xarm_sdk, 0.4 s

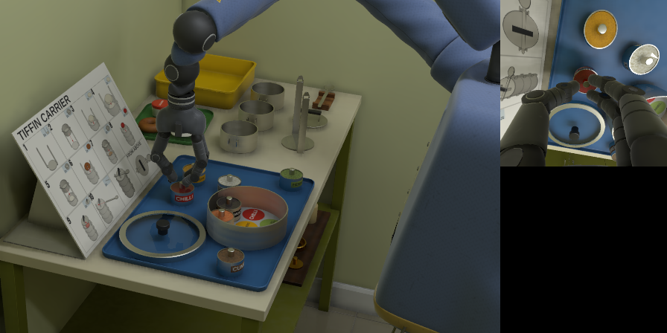R 711 12 75, 0 -1 -100, -89 -46 1, 12, tips 0 -18 177, 15 17 178, -15 16 178. Camera -228 1413 1011, 42 -77 -47, -86 -50 6
arm.set_servo_cartesian([711.1, 11.7, 74.6, 179.6, -0.4, -62.7])
arm.set_gripper_position(69)
arm.move_thumb(0.0, -18.2, 176.9)
arm.move_index(15.2, 16.9, 177.8)
arm.move_middle(-15.2, 16.3, 178.1)

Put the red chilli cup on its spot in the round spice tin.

arm.set_servo_cartesian([710.8, 11.2, 61.1, 179.7, -0.4, -62.6])
arm.set_gripper_position(70)
arm.move_thumb(0.0, -18.4, 177.0)
arm.move_index(15.2, 17.5, 177.6)
arm.move_middle(-15.2, 16.5, 178.1)
